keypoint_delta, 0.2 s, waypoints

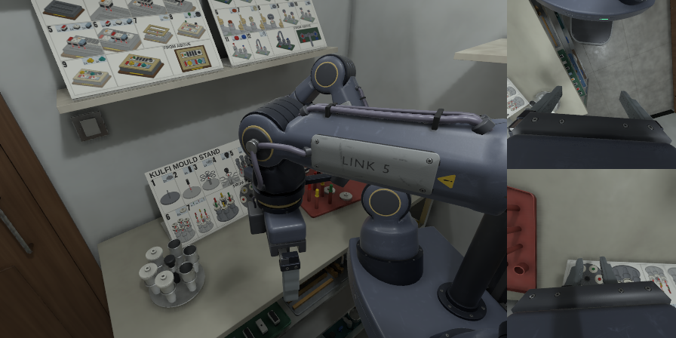R -23 595 818, -2 100 2, -74 0 -67, 31. L 16 351 296, 0 100 0, 11 0 -99, 110. Base. Camera 727, -4 51 86, 100 9 0

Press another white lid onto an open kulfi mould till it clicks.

R540513557501501501501501501 L500500500500500500500500500 B500500500
